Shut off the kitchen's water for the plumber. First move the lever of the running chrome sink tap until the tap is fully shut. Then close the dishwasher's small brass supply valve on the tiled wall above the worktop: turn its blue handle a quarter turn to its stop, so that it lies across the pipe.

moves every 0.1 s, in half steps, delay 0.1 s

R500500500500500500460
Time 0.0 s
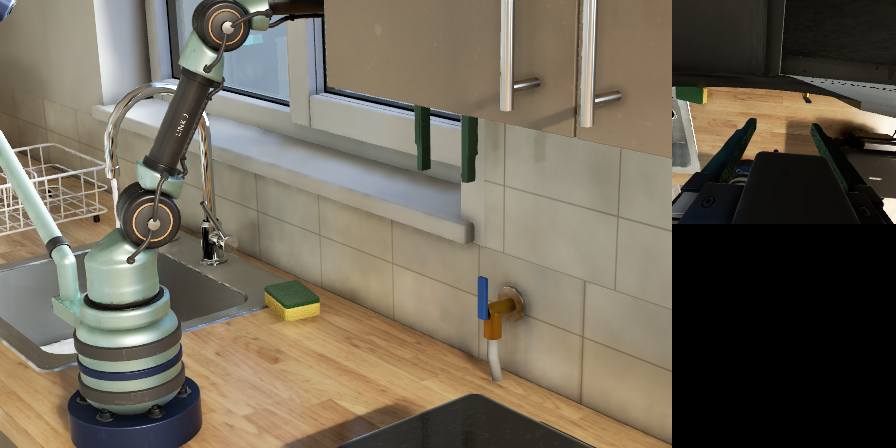C517 R533602625501600500560500420080

R488504510500500498460
R470508525500500498460
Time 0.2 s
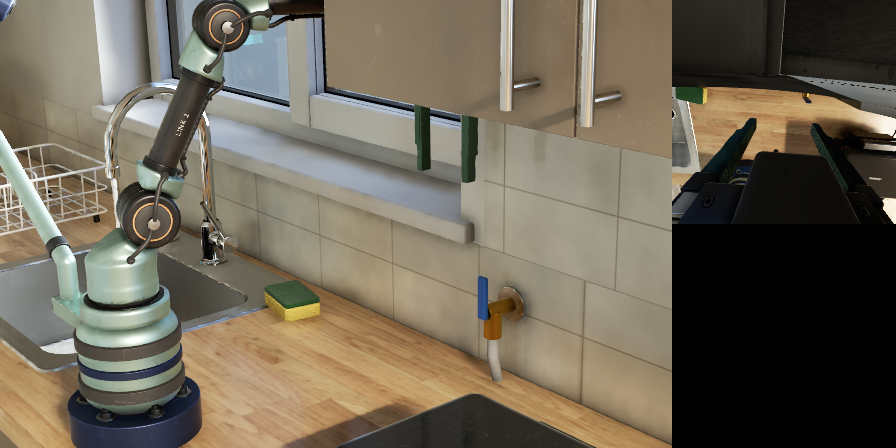C517 R532602625501600500560500420069

R452514543501502496460
R435520556503502495460
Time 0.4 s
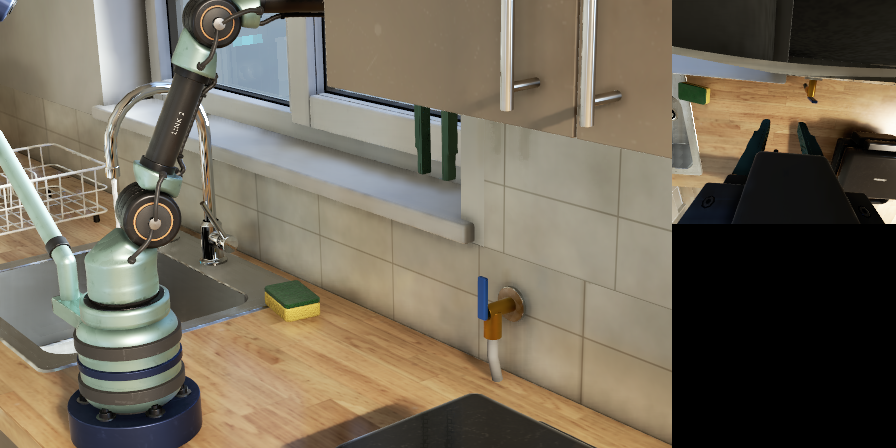C517 R527604630502600501560499420032

R424524564503500495500
R421524568505498495500
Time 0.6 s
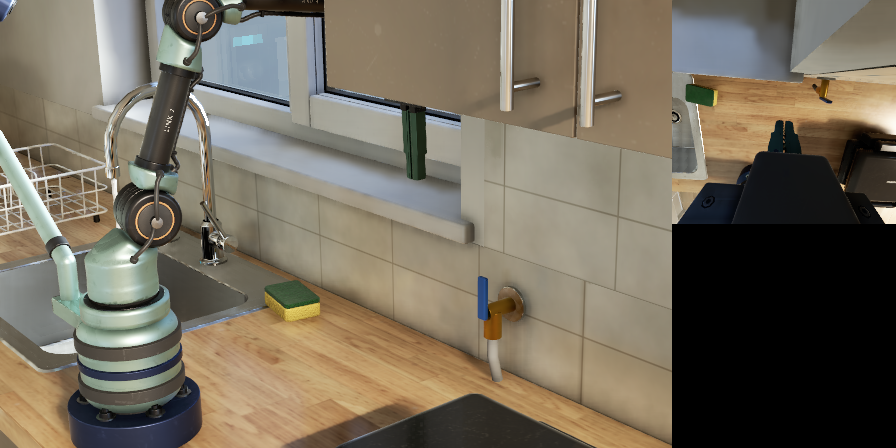C517 R521606636504600502560499420000

R422524570505498495500
R422524570505498495500
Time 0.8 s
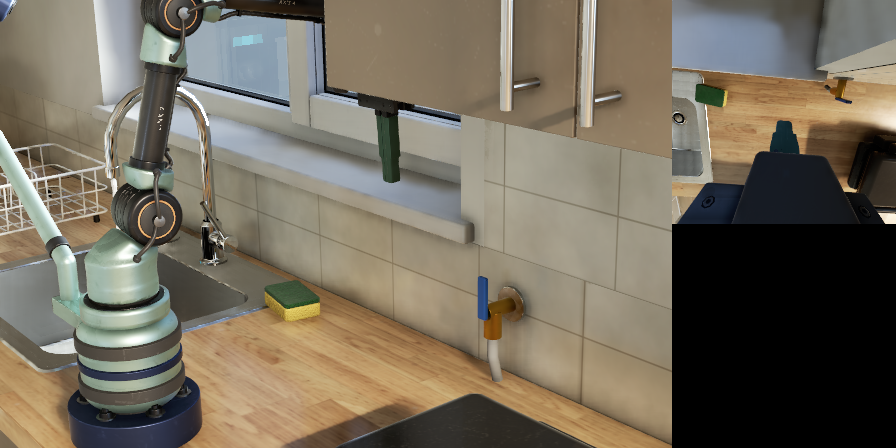C517 R510609645507600504560499420000

R420526570507496495500
R420526570507496495500
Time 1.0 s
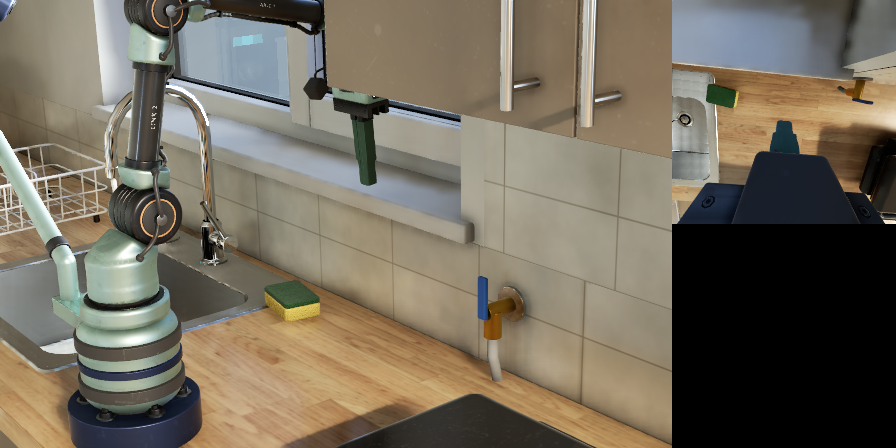C517 R504611650508599506561500421000

R420526570507494497500
R420528571509494498500
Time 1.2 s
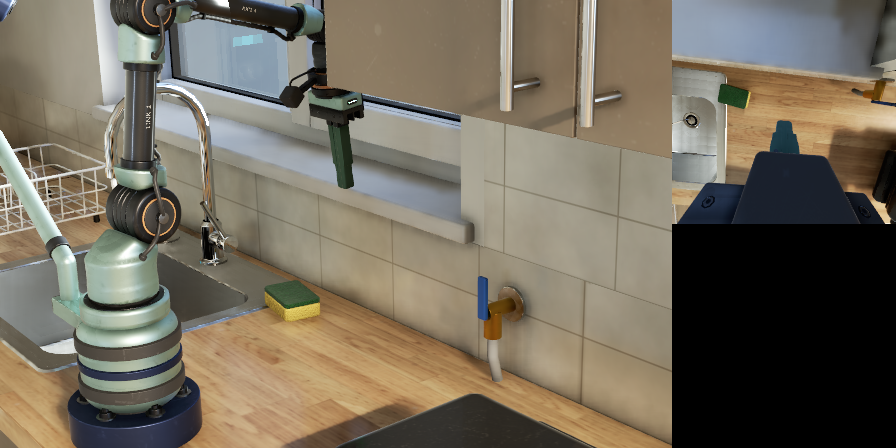C517 R494615659510599510563502422000

R420528573509494498500
R420530573511496498500
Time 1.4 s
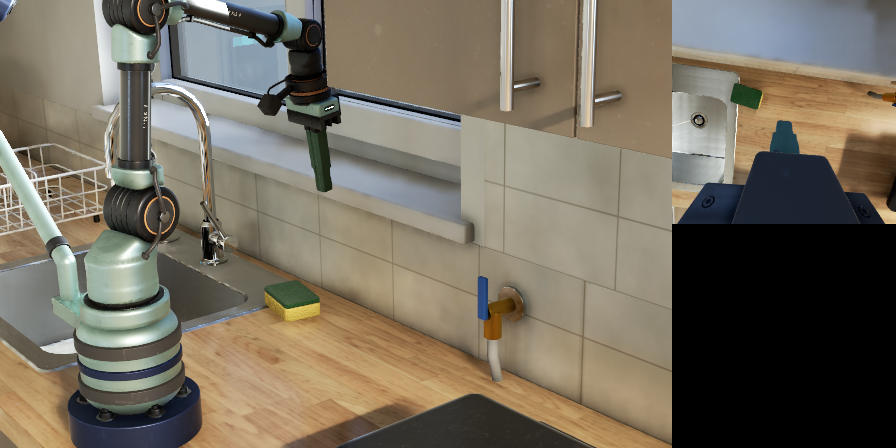C517 R488617665510599513564503424000

R420532573511496498500
R420534571510496500500
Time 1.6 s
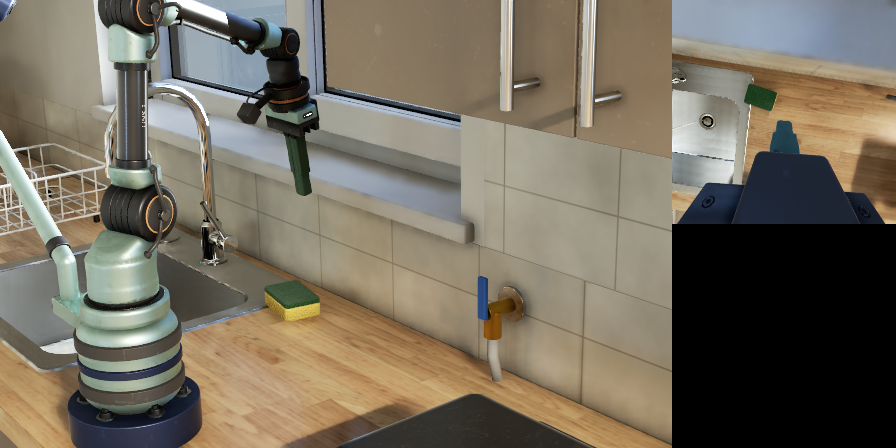C517 R478622674511598518566506425000

R420536573512496500500
R420536573512496500500
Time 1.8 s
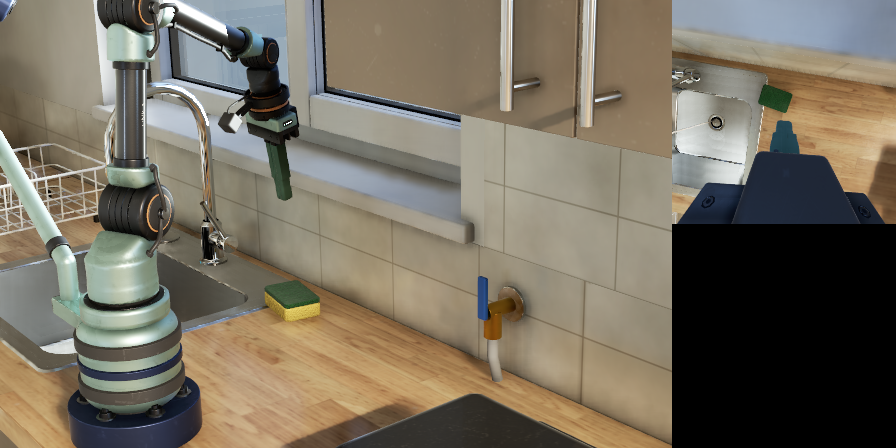C517 R472624680510597520567508426000

R420538573512496502500
R420538573514498503500
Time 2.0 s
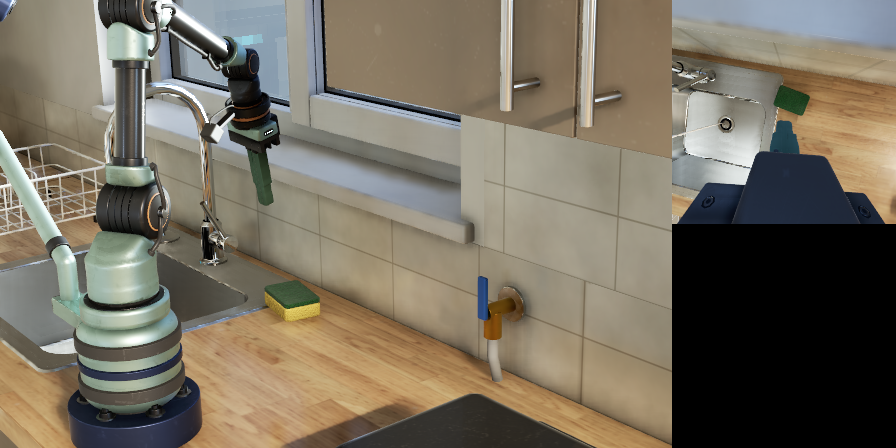C517 R462629689509596526568513428000

R420538573514500503500
R420538571513500505500
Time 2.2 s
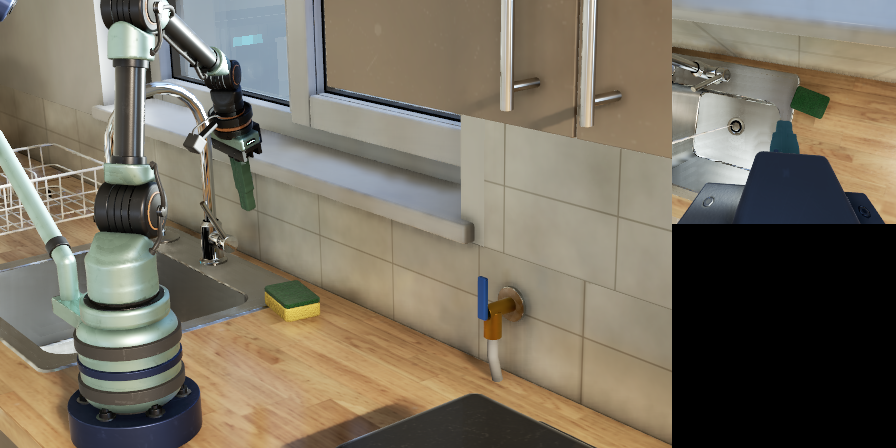C517 R453634697508595530568517429000

R420538570513500505500
R423536566513502507500
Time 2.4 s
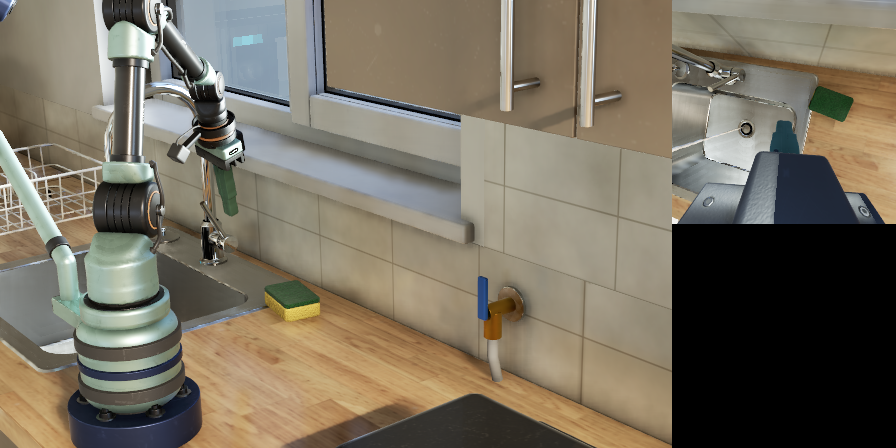C517 R445638704506594535568522430000

R433530560511502506500
R445526550509502506500
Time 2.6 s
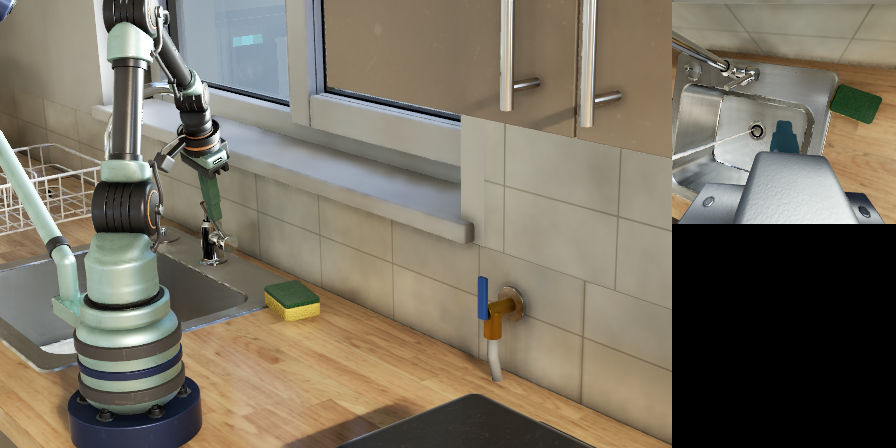C517 R440640709505593538567525430000

R460520537507502506500
R473512523505502503500
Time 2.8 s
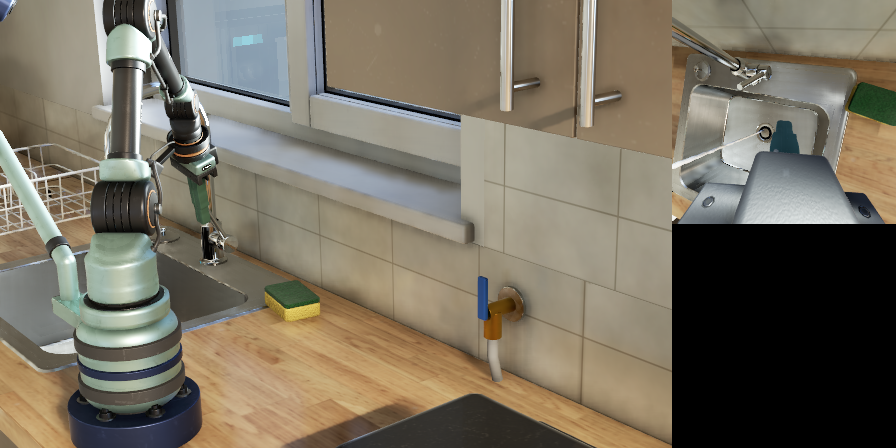C517 R434643715503591541565529430000

R483506515
R491504506
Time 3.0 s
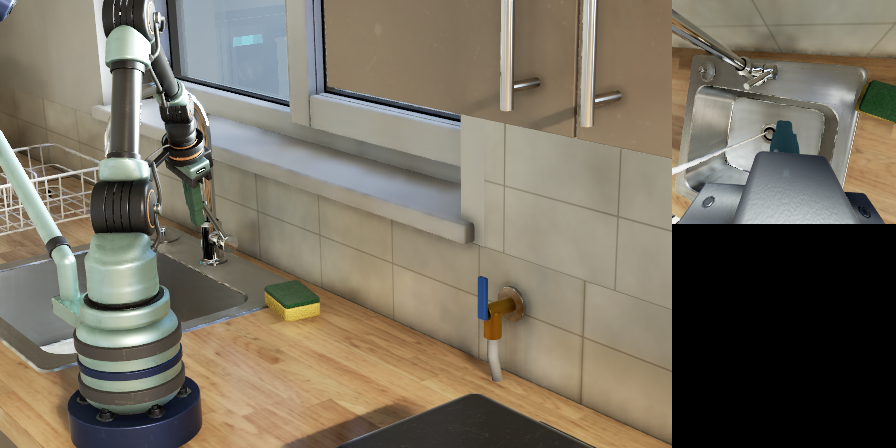C517 R433644716502591542565530430000

R495502503
R495500503
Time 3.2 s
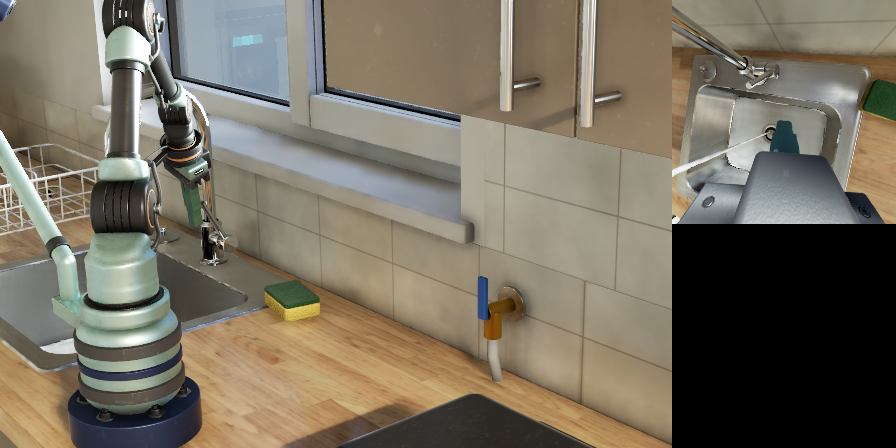C517 R432644716502591542565531430000

hold
hold
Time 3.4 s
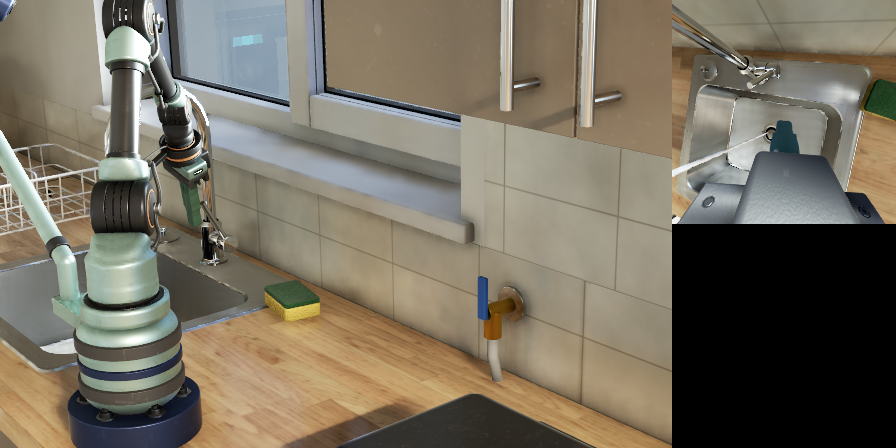C517 R431644717502591542565531430000

R497500504500500500500
R489502516
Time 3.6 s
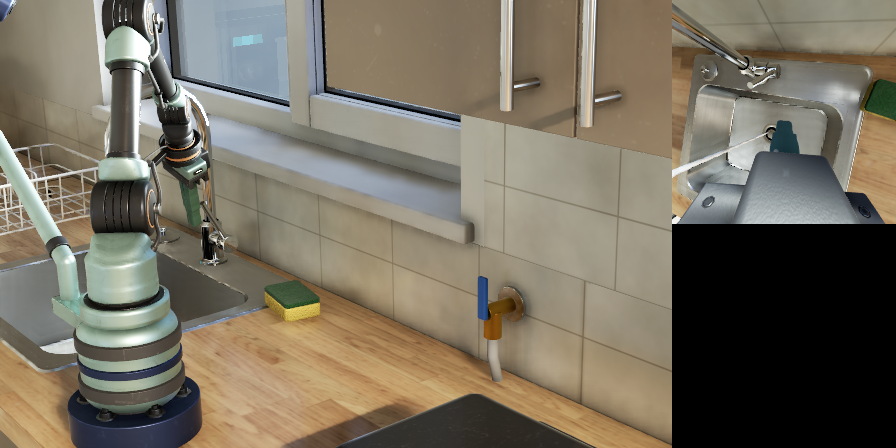C517 R431644717502591542565531430000

R479502532502500502500
R475504550
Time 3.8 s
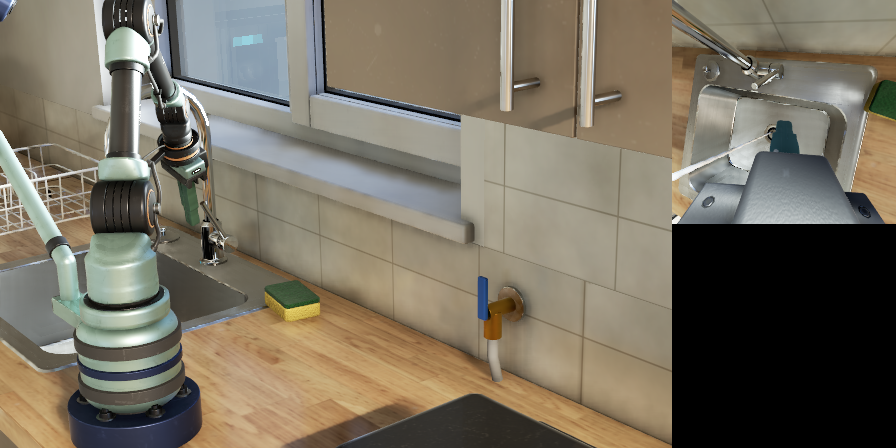C517 R430645719502591542565531430000

R477502563500500502500
R495500562
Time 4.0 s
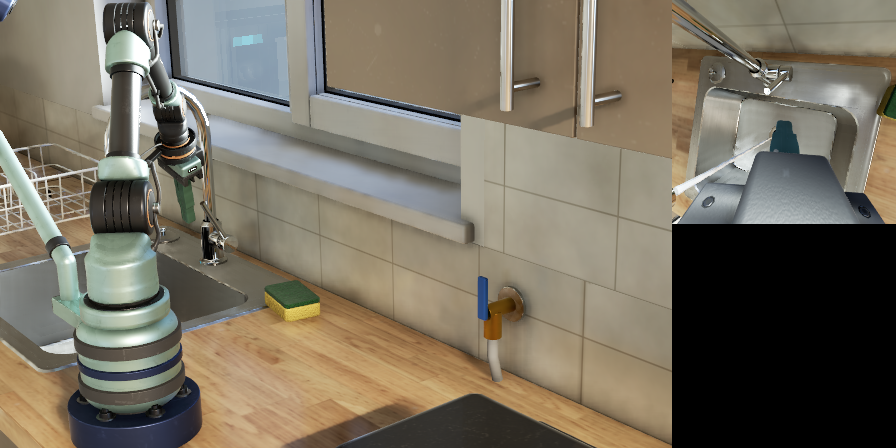C517 R427645727501591542564532430000

R517496557
R534494546500502498500
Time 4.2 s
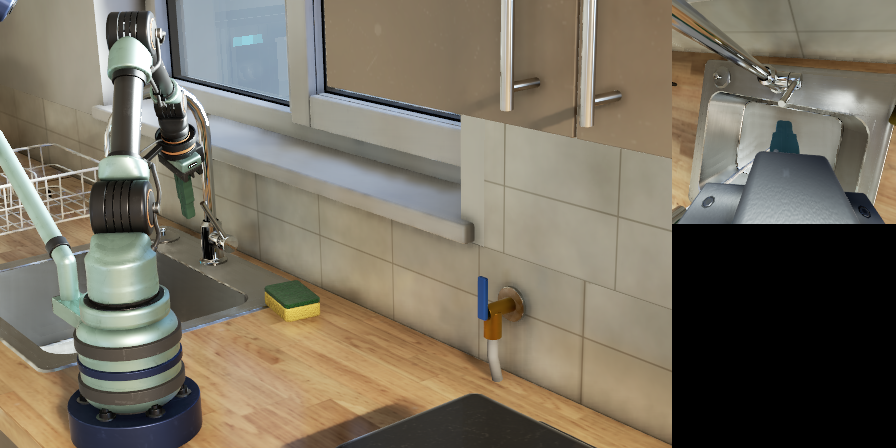C517 R428645732501591542564531430000

R541494537501500496500
R543494531503500496500
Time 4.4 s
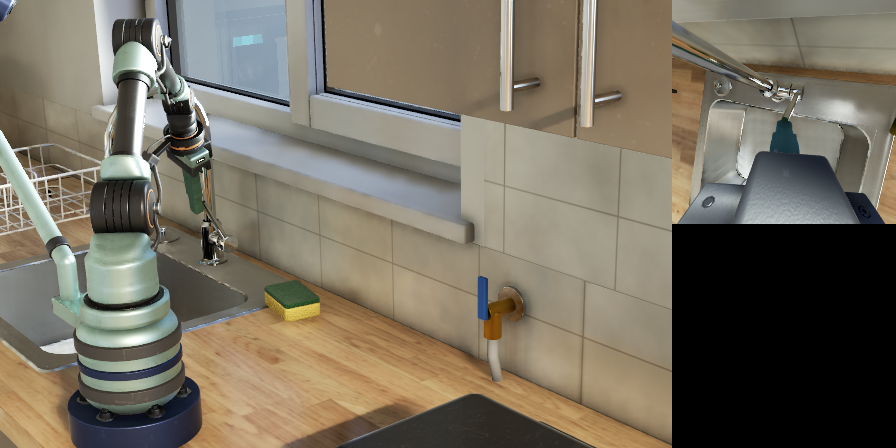C517 R431644736502591541564531430000

R541496527
R536496524500502498500
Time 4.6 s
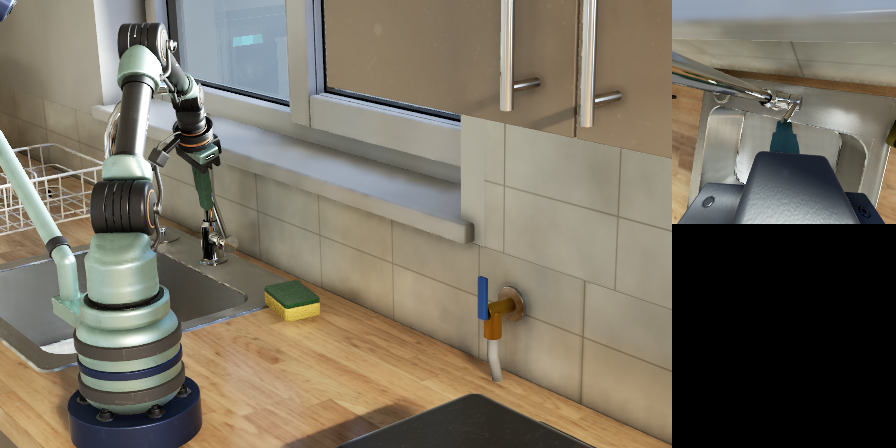C517 R436643740503591542565530430000

R533496519500500498500
R527498516
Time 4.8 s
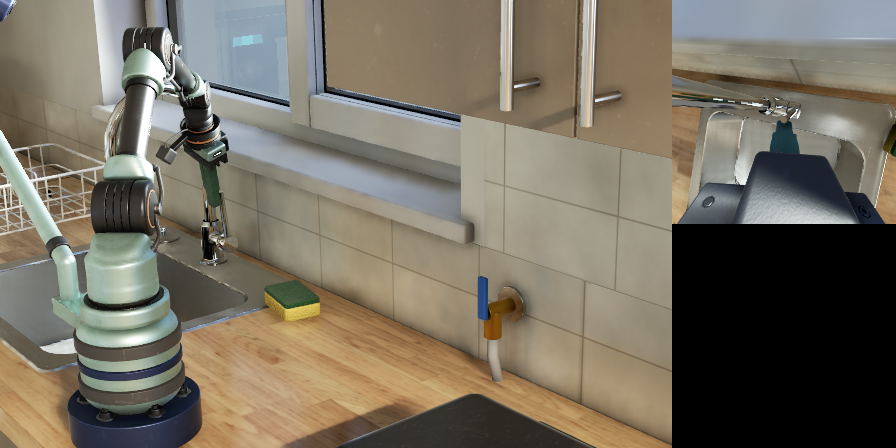C517 R438643742504591541565529430000

R524500511502500498500
R519500508
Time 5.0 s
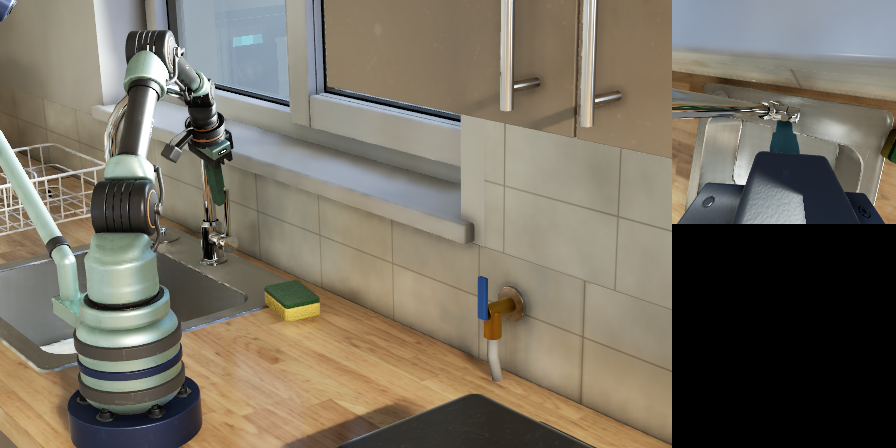C517 R440643743504591541566529430000

hold
hold
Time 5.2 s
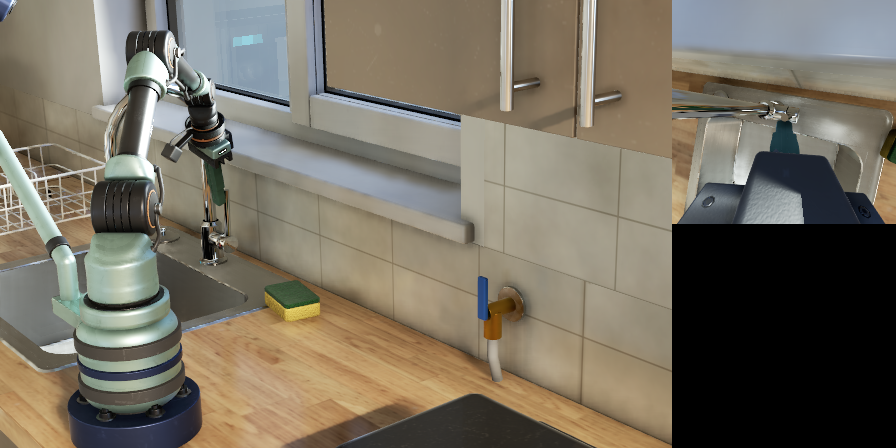C517 R440643743504591541566529430000

hold
R509498487502500498500
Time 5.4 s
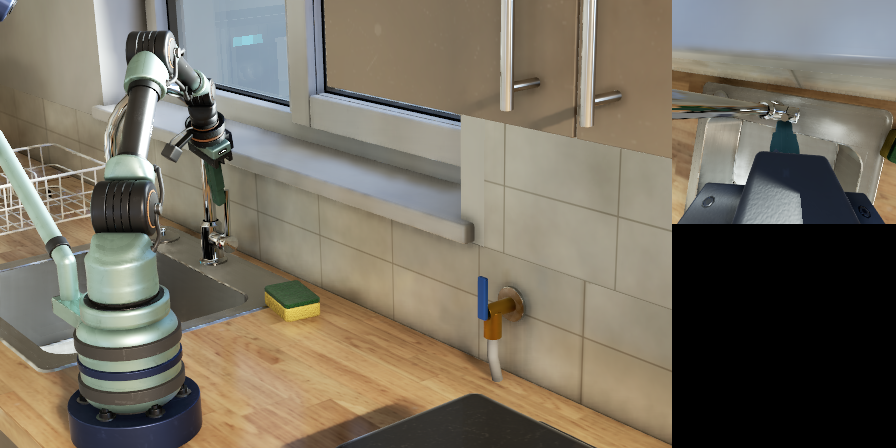C517 R440643743504591541565528430000

R503494464502498498500
R516492434500498498500
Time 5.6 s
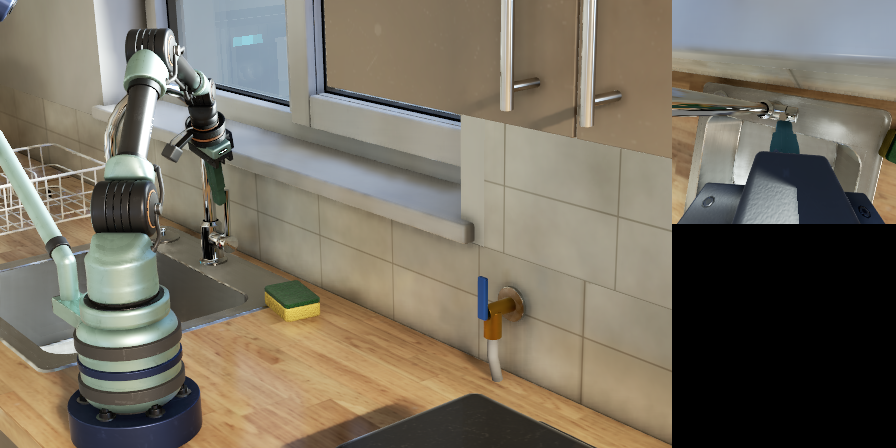C517 R440642741504591541566529430000

R537490418501502496500
R556492414498506498500
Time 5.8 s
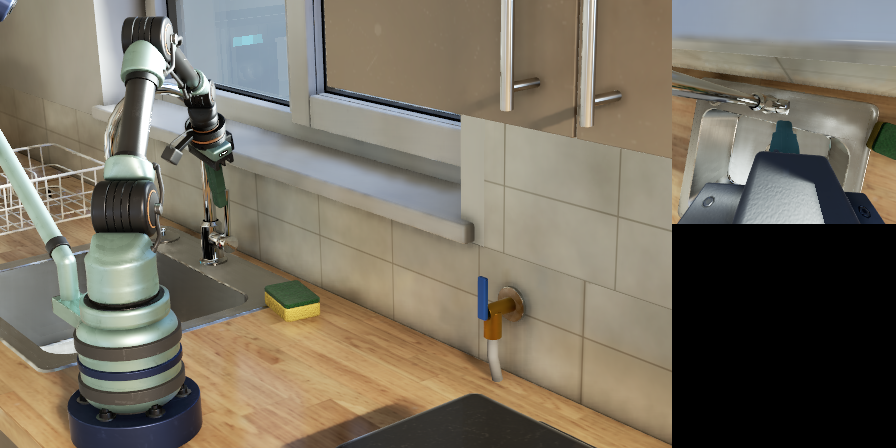C517 R442641733505591542566528431000

R566494417498510498500
R571494421496510497500
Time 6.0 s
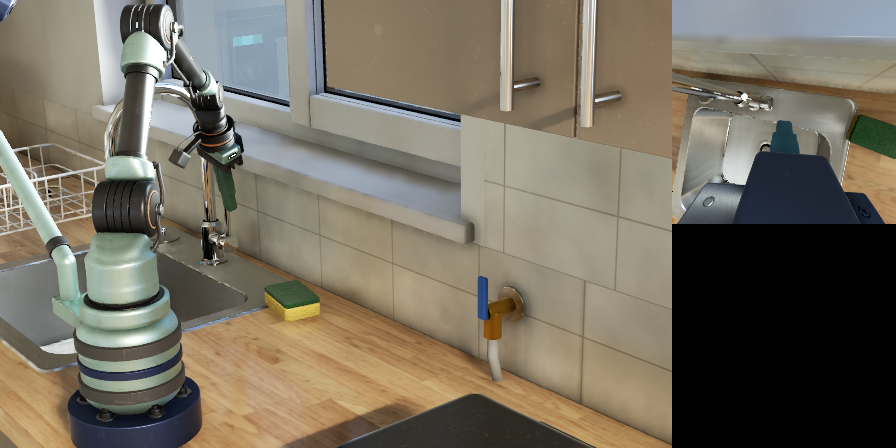C517 R450640722508591541564527428000

R575494421497508495500
R576494419495504493500
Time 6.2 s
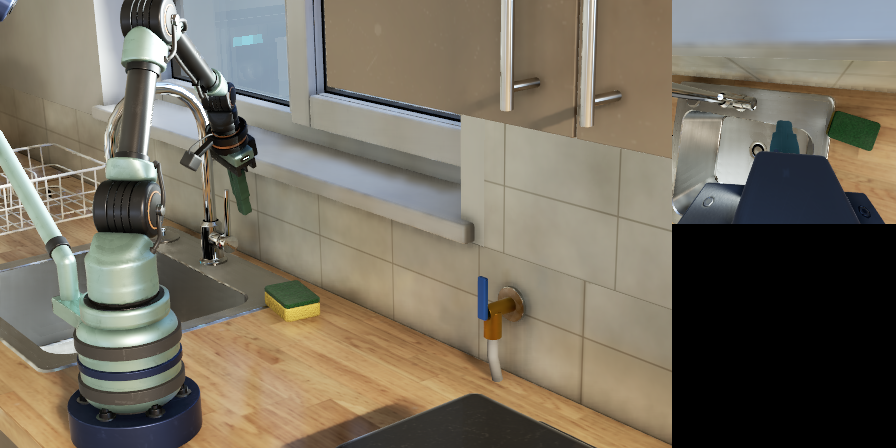C517 R458640713511591540562526426000

R576496419495502493500
R576496419496502491500
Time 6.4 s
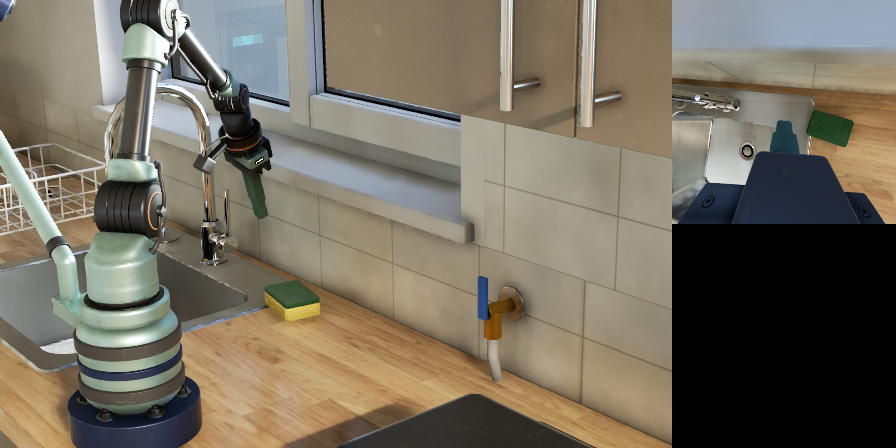C517 R465639705514591539562523425000

R578496418494502491500
R578496418493502493500
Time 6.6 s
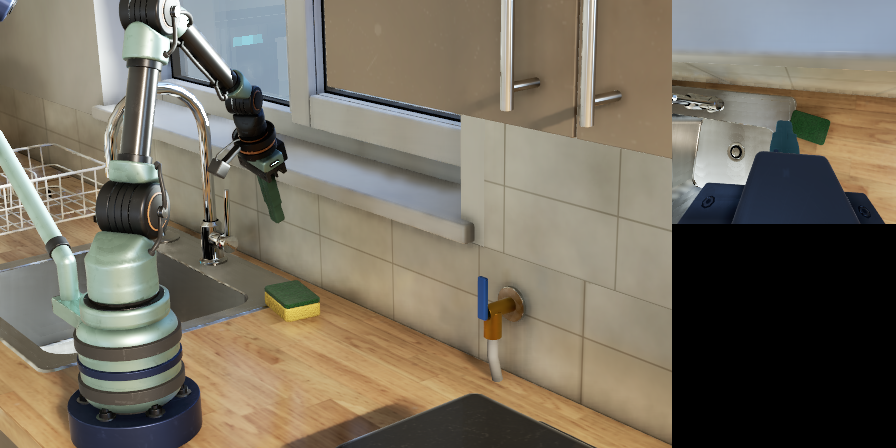C517 R473639696517591537562520424000

R578498418493502493500
R578498418493502493500
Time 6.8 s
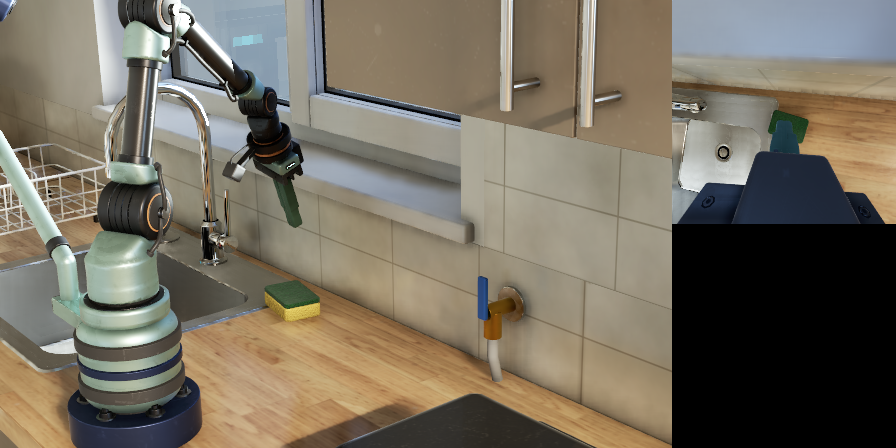C517 R480639688520591535562516423000

R578498418491502492500
R578498416491502492500
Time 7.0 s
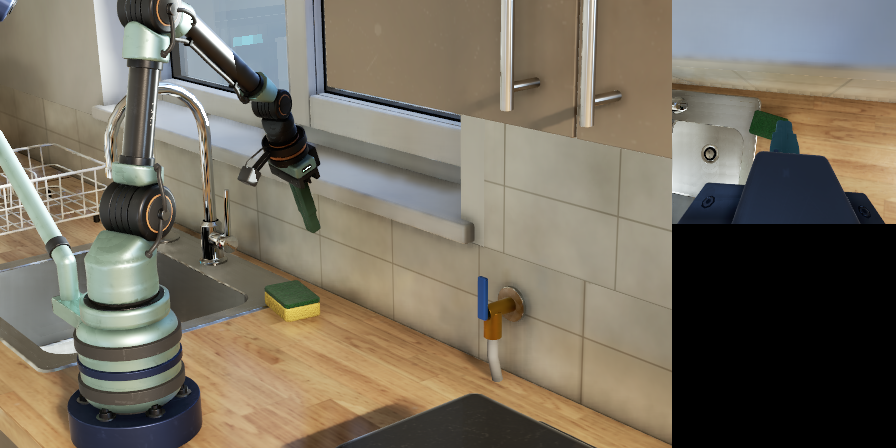C517 R488638679523592532562512422000

R578500416491502492500
R578500416491502492500
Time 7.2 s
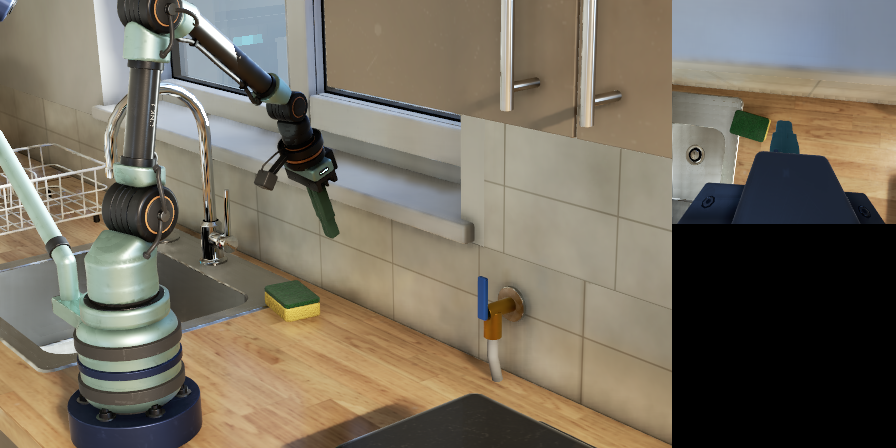C517 R494638673525592530562509422000

R577500414491502492500
R577500414491502492500
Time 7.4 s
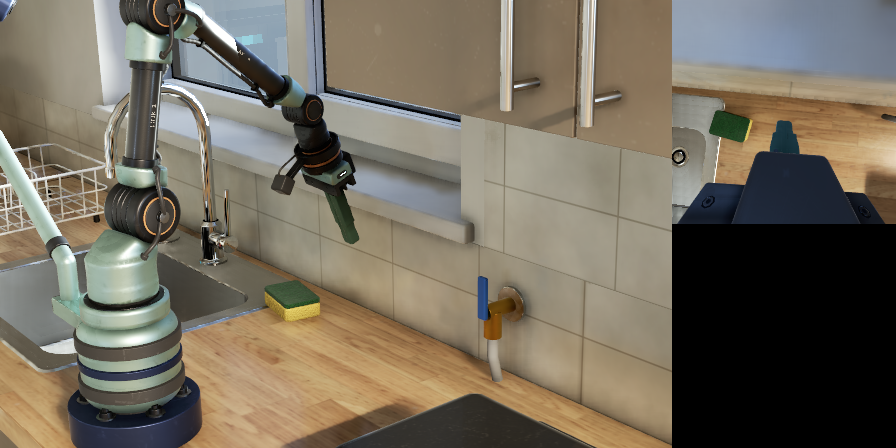C517 R502638664528592527561505421000

R577502414491502494500
R577502414489502494500
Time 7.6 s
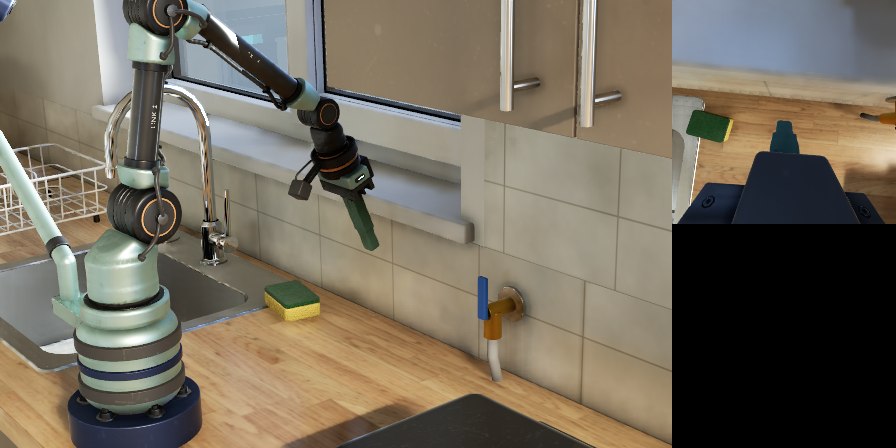C517 R511638653531592523561499421000

R577502414489500494500
R576502416489498496500
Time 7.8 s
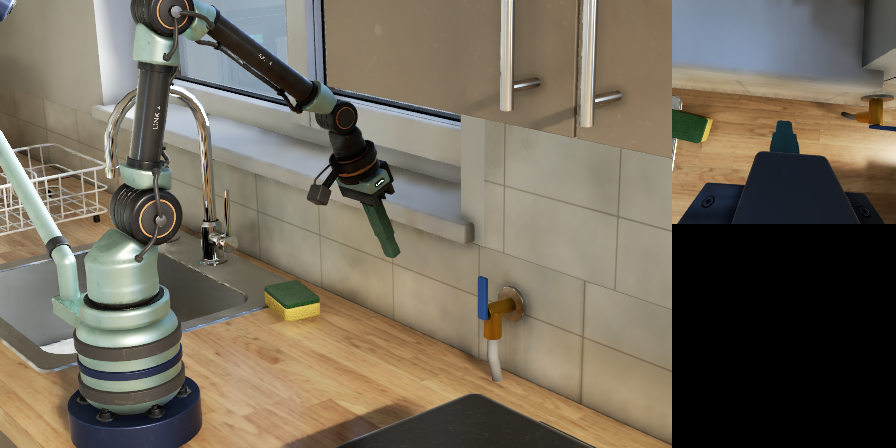C517 R519639645533592519561495421000

R572502419489500496500
R564504425491500496500
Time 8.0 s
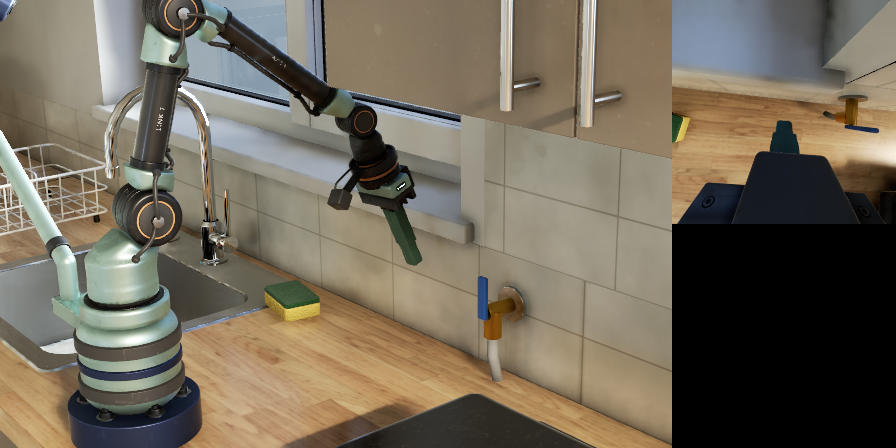C517 R525639638534593517561492421000

R556504436493500496500
R543502448494502499500
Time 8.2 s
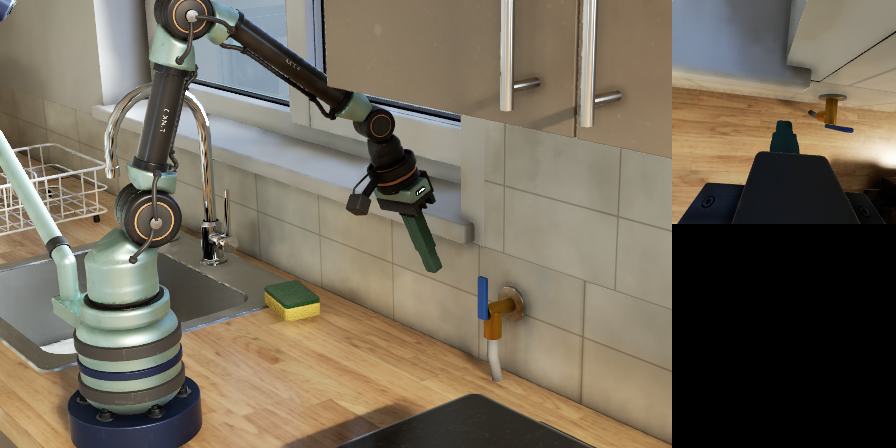C517 R531639631535593514561489421000

R532500462496502499500
R519500475
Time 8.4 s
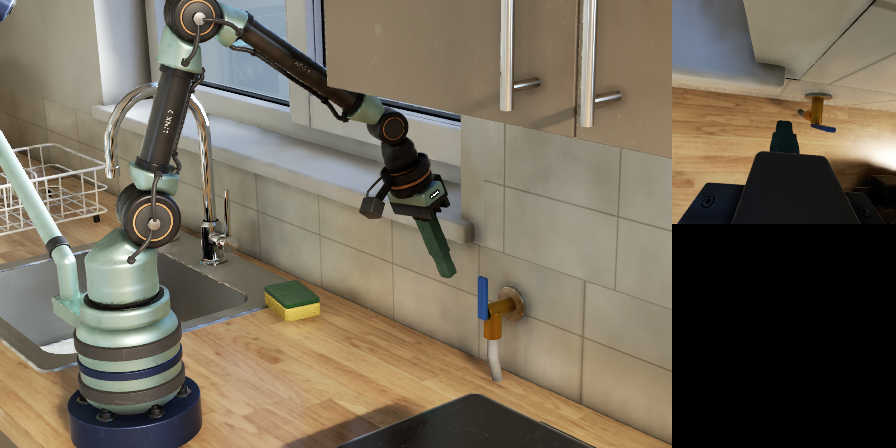C517 R535639626535593511560487421000

R511500486
hold
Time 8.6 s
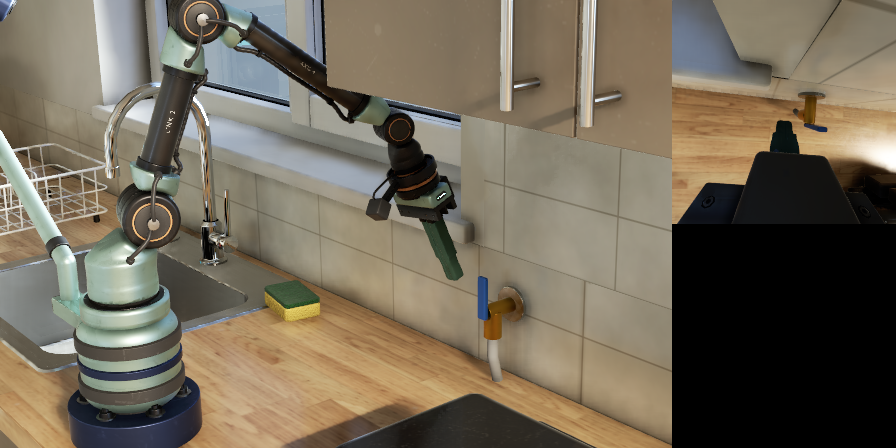C517 R537639624536593511560486421000

hold
hold
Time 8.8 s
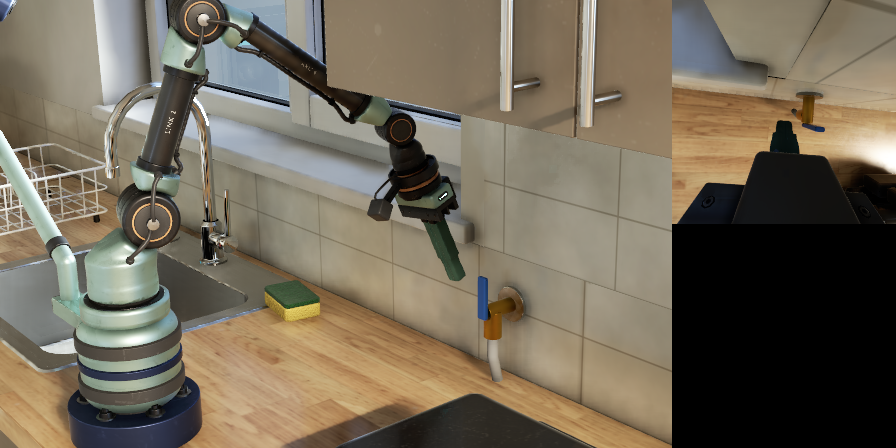C517 R537639624536593511560486421000

R507502487498500500500
R516502473
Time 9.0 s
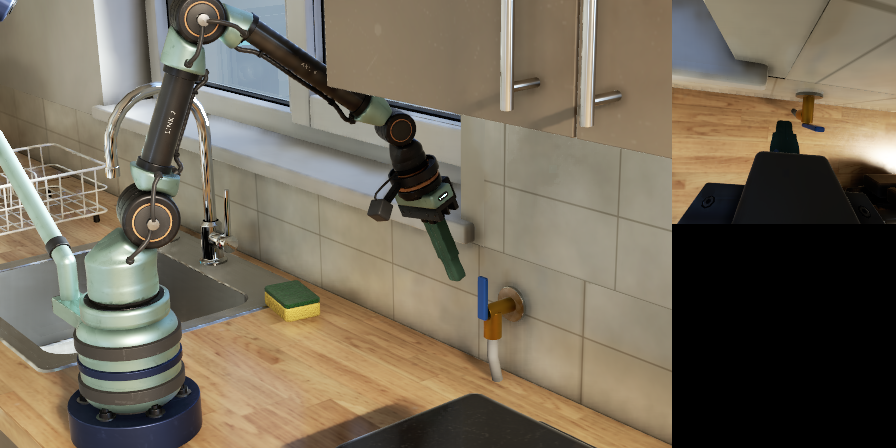C517 R537639624536593511560486421000

R522502464496500499500
R526500460496500499500
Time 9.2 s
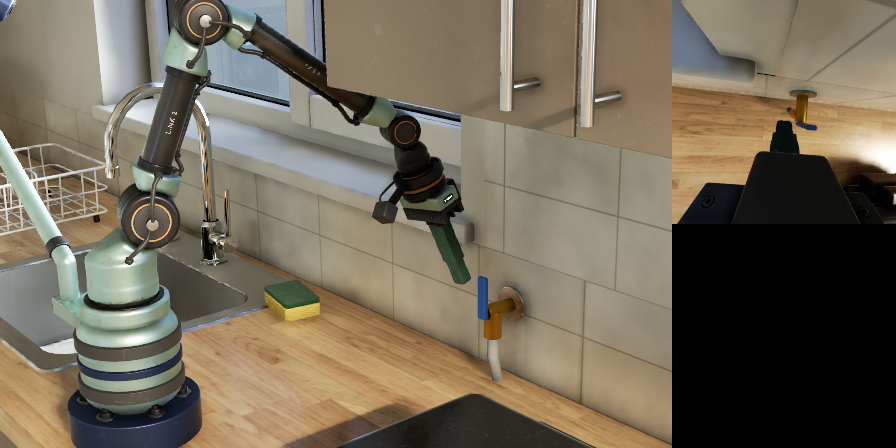C517 R540640619536593509560485421000

R531500459496500497500
R531504457496500499500
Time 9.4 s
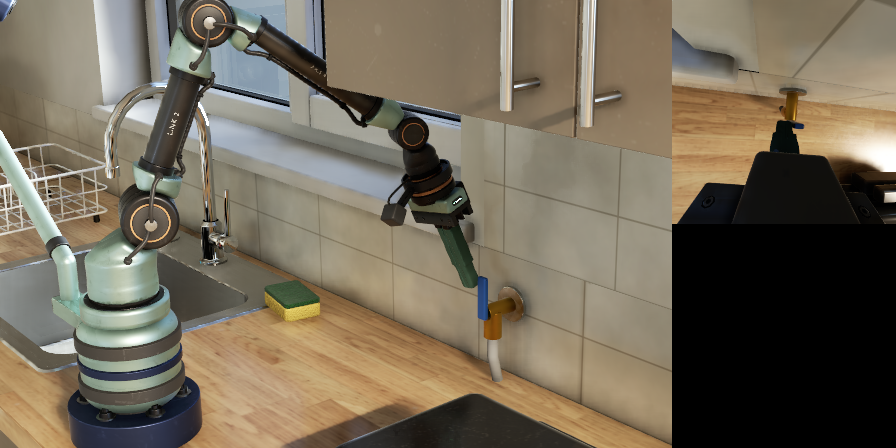C517 R542640616536593508560484422000

R529514459496500499500
R526522464
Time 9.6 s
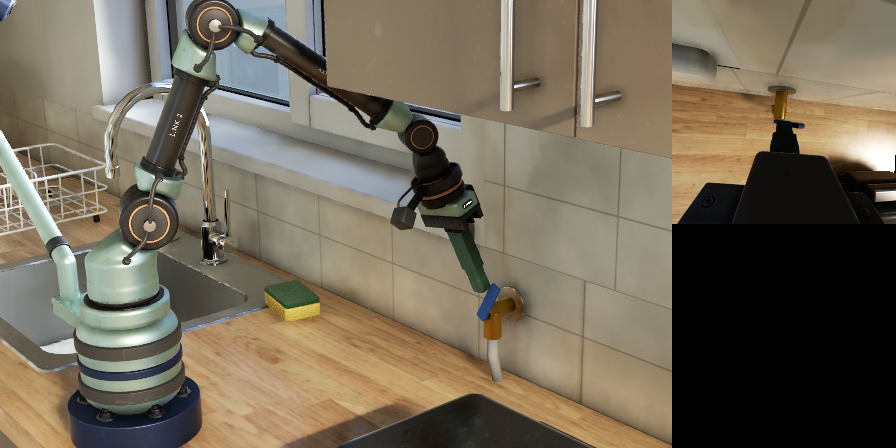C517 R546641611536593506560482422000

R521524469498502500500
R517526477
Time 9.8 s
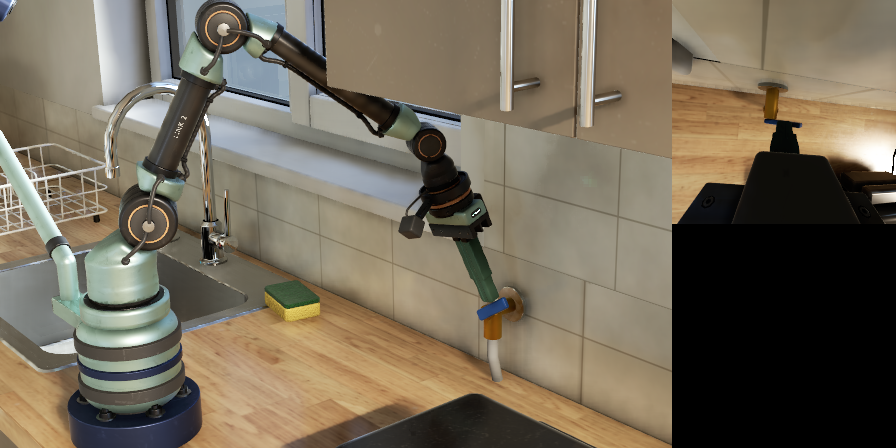C517 R547643609537593506560481422000

R511524484498500498500
R508522489
